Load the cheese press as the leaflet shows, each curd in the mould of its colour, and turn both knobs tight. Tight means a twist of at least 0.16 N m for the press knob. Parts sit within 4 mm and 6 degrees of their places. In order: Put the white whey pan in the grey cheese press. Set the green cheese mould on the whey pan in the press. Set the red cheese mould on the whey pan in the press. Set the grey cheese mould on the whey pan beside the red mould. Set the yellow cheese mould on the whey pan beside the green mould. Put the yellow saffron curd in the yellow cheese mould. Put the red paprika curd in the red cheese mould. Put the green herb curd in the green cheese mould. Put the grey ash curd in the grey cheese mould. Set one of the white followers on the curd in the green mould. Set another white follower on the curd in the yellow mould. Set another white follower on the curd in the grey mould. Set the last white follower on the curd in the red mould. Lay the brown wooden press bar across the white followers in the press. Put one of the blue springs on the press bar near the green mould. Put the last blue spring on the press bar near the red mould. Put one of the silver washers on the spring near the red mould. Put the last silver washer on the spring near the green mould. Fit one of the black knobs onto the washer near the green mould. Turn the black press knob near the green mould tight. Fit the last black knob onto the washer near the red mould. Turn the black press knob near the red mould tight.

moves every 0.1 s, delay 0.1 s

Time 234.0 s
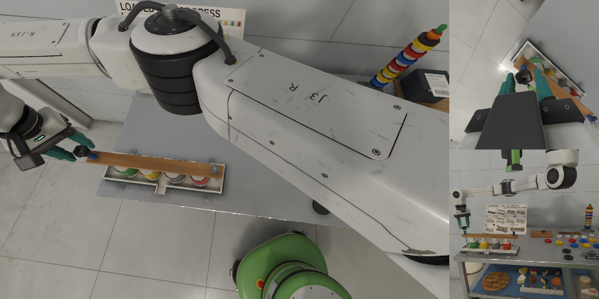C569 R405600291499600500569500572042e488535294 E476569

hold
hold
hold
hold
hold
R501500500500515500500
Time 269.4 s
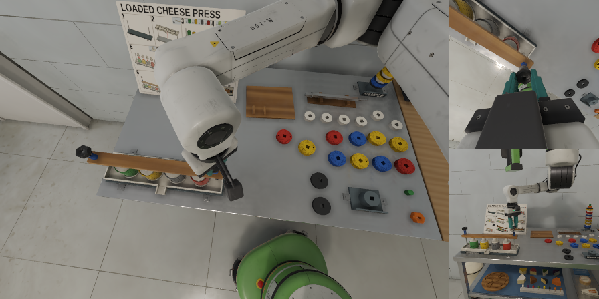C569 R494601278500600500579500561029e563537322 E476569

hold
hold
hold
R500502500
R500504500
hold
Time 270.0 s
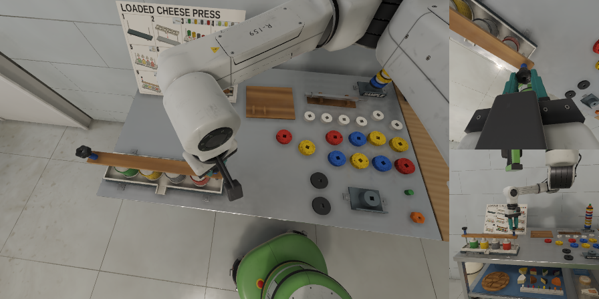C569 R494603278500600500579500561029e563537322 E476569

R500501500500504500500e500506499
R500501500500523500500e503511499
R500501500500544500500
R500501500500555500500
R500501500500557500500e503519496
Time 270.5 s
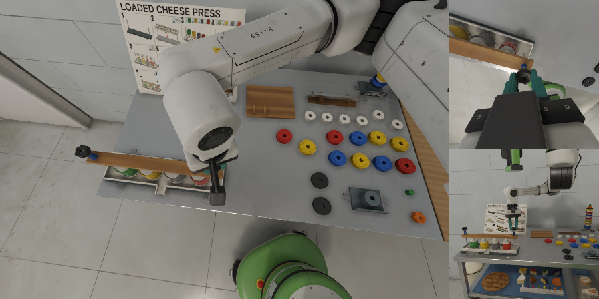C569 R493599280500600500599500515029e564539323 E476569

R500501500500557500500
R500501500500558500500
R500501500500558500500e503521494
R500501500500558500500
R500501500500558500500e501506498
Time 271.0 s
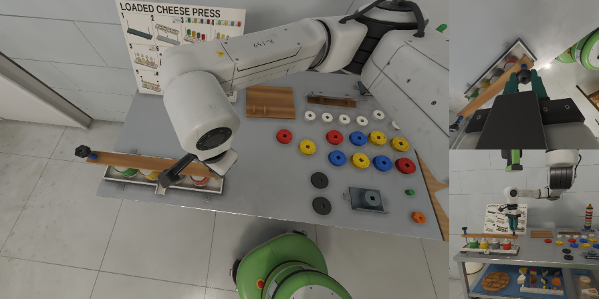C569 R493599280500600500572500430029e565546321 E476569

R500501500500558500500
R500501500500558500500e500496501
R500501500500558500500
R500501500500557500500e500498501
R500501500500557500500e500498501
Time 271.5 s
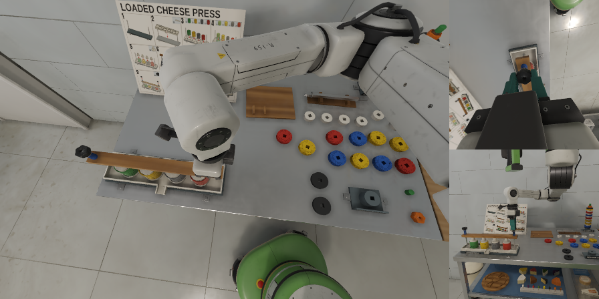C569 R493600280500600500477500403029e565549320 E476569

R500501500500557500500
R500501500500557500500e501500500
R500501500500557500500
R500501500500557500500e500499500
R500501500500558500500e500499500
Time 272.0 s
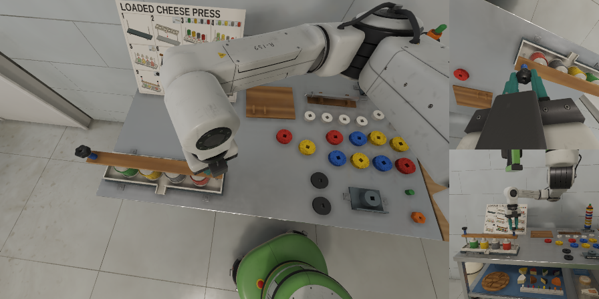C569 R493600280500600500405500469029e565549320 E476569

R500501500500558500500
R500501500500557500500e500503499
R500501500500553500500e500500500
R500501500500534500500
R500501500500514500500
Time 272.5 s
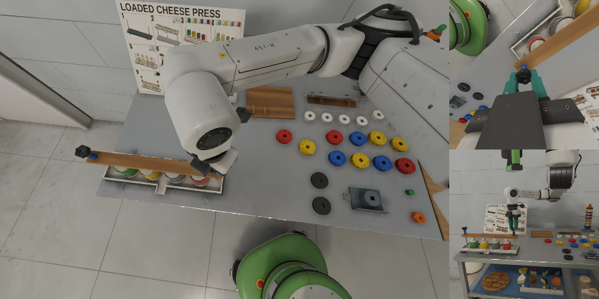C569 R493600280500600500423500563029e565549320 E476569

hold
hold
R500500500500500500500
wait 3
R500500500500500500513
hold
hold
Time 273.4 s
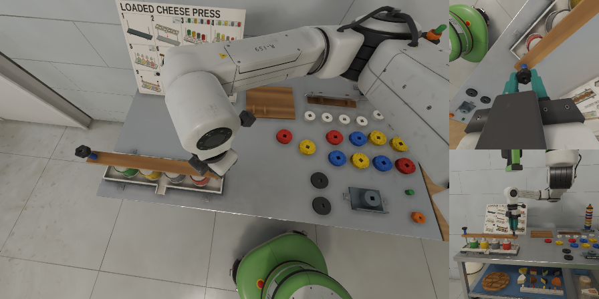C569 R493600280500600500425500566029e566550320 E476569

hold
R500499500500498500500
R500500500500479500500
R500501499500457500500
R500501499500443500500
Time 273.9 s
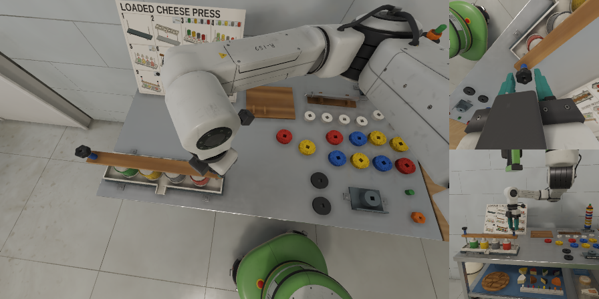C569 R493600280500600500418500557042e565549320 E476569

R500500500500440500500
R500500500500439500500
R500499500500439500500
R500499500500439500500
R500499500500440500500e498485503
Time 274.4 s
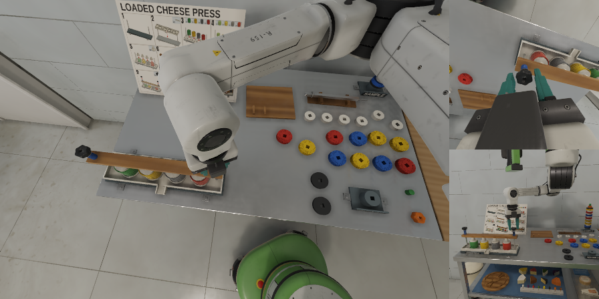C569 R493600280500600500410500456042e564538323 E476569

R500500500500440500500
R500500500500439500500
R501500500500439500500
R501500500499440500500
R500499500499440500500
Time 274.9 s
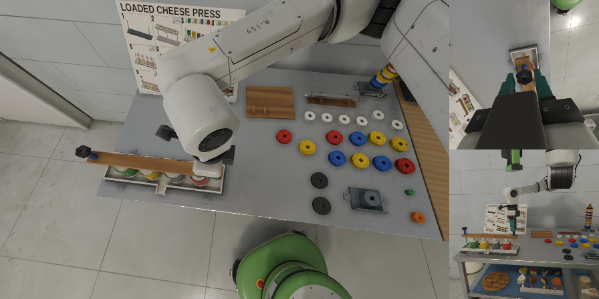C569 R494600280500600500508500400042e562528324 E476569

R500499500500439500500e498490501
R500500500500439500500
R500500499500439500500
R500499500500439500500
R500500499500439500500
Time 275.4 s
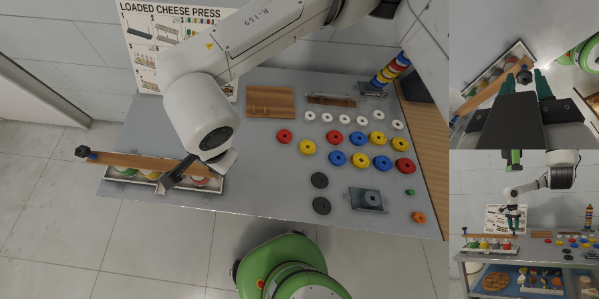C569 R493600280500600500587500451042e560522325 E476569

R500500500500440500500
R500500500500440500500
R500499500500439500500
R500499500500439500500
R500499500500439500500e497494499
